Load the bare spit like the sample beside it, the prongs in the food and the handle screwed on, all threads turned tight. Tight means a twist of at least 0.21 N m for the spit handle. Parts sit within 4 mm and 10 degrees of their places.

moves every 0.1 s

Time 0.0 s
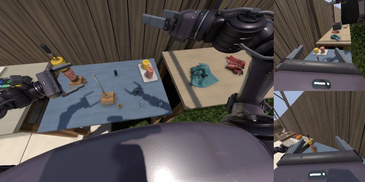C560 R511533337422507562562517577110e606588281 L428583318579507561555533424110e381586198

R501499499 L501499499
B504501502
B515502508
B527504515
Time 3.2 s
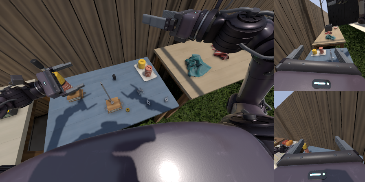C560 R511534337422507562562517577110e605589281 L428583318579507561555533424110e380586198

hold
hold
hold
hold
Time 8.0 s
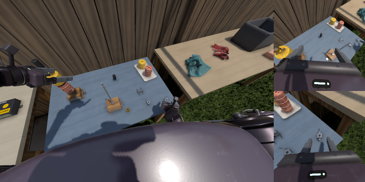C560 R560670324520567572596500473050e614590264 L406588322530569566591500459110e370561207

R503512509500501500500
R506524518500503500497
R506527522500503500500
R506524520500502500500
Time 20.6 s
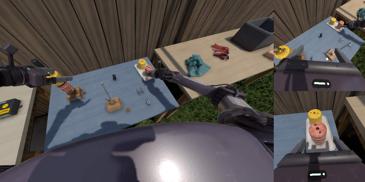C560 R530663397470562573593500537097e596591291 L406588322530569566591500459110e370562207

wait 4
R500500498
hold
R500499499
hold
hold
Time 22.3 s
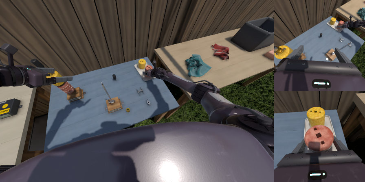C560 R524674409467561572591500542091e578596299 L406588322530569566591500459110e370562207

hold
R501499499500500500497
hold
R501499499500500500497
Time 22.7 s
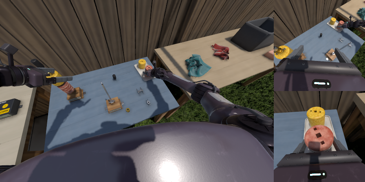C560 R524674409467562572591500542085e578596299 L406588322530569566591500459110e370562207

R501499499
R501499499500500500497
hold
R501499499500500500497
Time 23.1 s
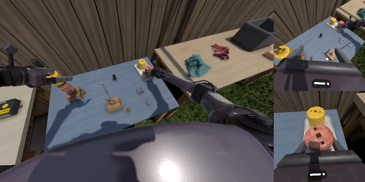C560 R524674409467562572591500542079e578596299 L406588322530569566591500459110e370562207

hold
R501499499500500500497
hold
R500499499500500500497
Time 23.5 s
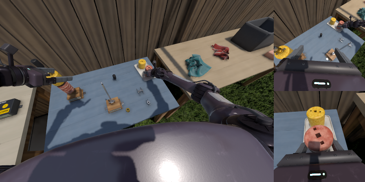C560 R524674409467562571591500542073e578596299 L406588322530569566591500459110e370562207

hold
R500499499501500500497
hold
R500499499500500500500
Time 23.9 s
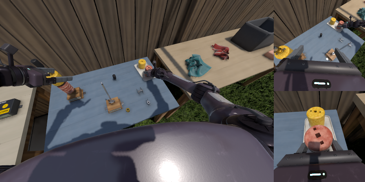C560 R524674409467562572591499542070e578596299 L406588322530569566591500459110e370562207

R501499499500500500497
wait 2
R500480498
R498463496500499500500
R493456491501496501500
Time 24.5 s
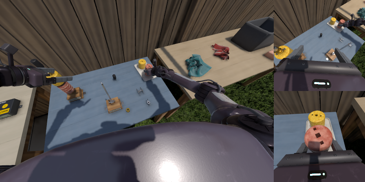C560 R524667408467562571591499542069e583593298 L406588322530569566591500459110e370562206

R486461480500493500500
R478466470500490500500
R471470463501487501500
R469473460501485501500
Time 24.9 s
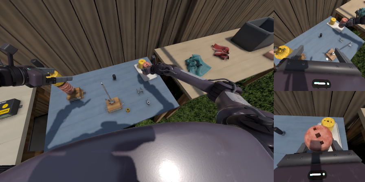C560 R515653396457562566583499555069e594588295 L406588322530569566591500459110e370562207

R469473460500485500500
R469473460500485500500
R469473459500485501500
R469473458500485501500
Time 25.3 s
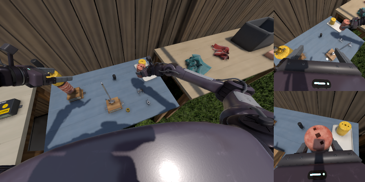C560 R501642378443562554569500572069e599584293 L406588322530569566591500459110e370562207

R469473458500485501500
R469473459500484500500
R469473459501483500500
R470473458501483501500
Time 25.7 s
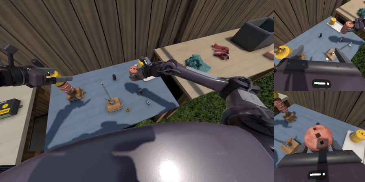C560 R488631360432562540550499587069e600581294 L406588322530569566591500459110e370562207

R470474457500483501500
R470473458500483501500
R470473458500482500500
R471473457500482500500
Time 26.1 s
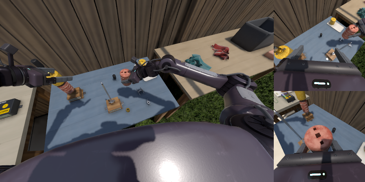C560 R475621342424562520525499597069e597579298 L406588322530569566591500459110e370562207

R473474459500483501500
R479480467500487501500
R486486477500491500500
R494492487500495500500
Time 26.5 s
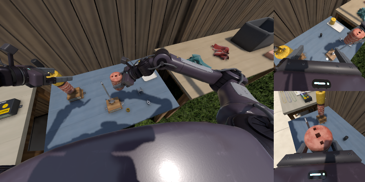C560 R465612327422562504505499600069e591578303 L406588322530569566591500459110e370561207

R498495494500498501500
hold
hold
R501498499
hold
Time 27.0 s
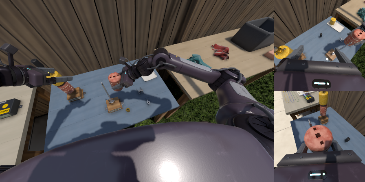C560 R464611326421561503503500600069e590578304 L406588322530569566591500459110e370561207

hold
R502498499
hold
hold
R502498499
hold
R502498499
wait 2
R501477499
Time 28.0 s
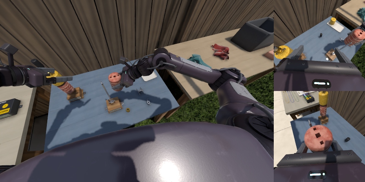C560 R464611326421561503503500600069e591578304 L406588322530569566591500459110e370561207

R500457498
R498449498500499500500
R497452497
R489460495
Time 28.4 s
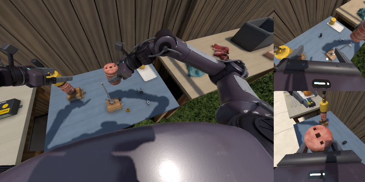C560 R463592325421562502503500600069e587570309 L406588322530569566591500459110e370562207

R480473491500500500500
R471485488
R467493487
R476500490
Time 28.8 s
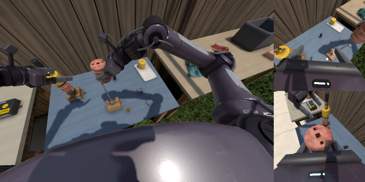C560 R451585321422562502503500600069e575567315 L406588322530569566591500459110e370561207

R490504495
R499506498
R502507498
R503508499
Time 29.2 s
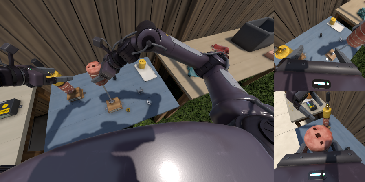C560 R448588320421562502503500600069e572568315 L406588322530569566591500459110e370561207

R502508499
R501507499
hold
hold
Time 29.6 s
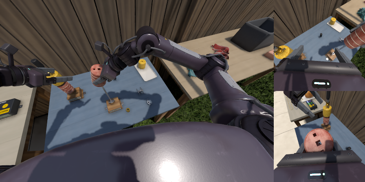C560 R448591320422562502503500600069e573570315 L406588322530569566591500459110e370561207

hold
hold
hold
R502503499500500493500
R502509499500500485500
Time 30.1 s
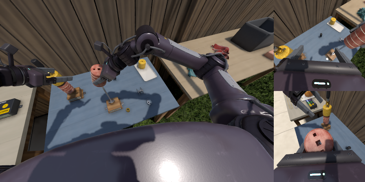C560 R448591320424565502503500600069e571568316 L406588322530569566591500459110e370561207

R502510498500500483500
R503512498500500484500e473475508
R503519499500500487500e481479505
R503528499500500491500e488494502
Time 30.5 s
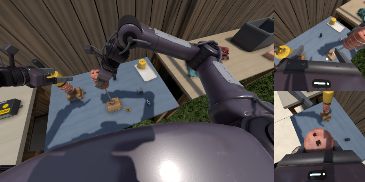C560 R448599320442581502502499600069e561559319 L406589322530569566591500459110e371562207

R504539499e496512499
R503545500e502521497
R502547500
R502547499
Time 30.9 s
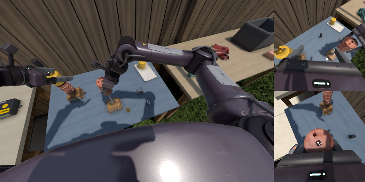C560 R448618320445584502502499600069e560566318 L406588322530569566591500459110e370561207

R502548498500500500500
R501547498
R501544499
R502539499
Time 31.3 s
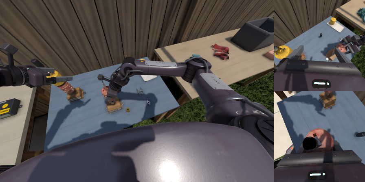C560 R448640320446584502502499600069e561576315 L406588322530569566591500459110e370561207

R502532499
R507539499
R507545500
R499501504499500500497
